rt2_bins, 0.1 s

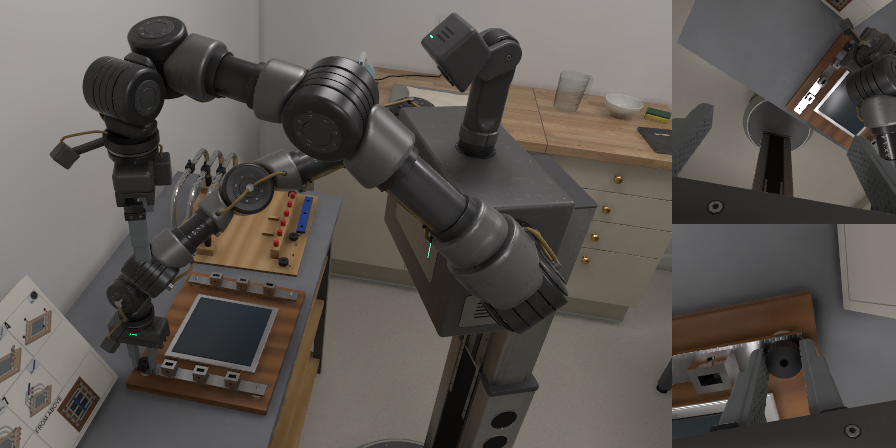R 657 -91 51, 0 0 -100, 94 -34 0, 26. L 594 98 539, 0 0 -100, 0 -100 0, 110. Base. Camera 502 821 1054, -21 -79 -58, -98 21 7

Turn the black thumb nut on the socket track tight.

0 128 128 128 128 128 87 254 128 128 128 128 128 128 0 128 128 128
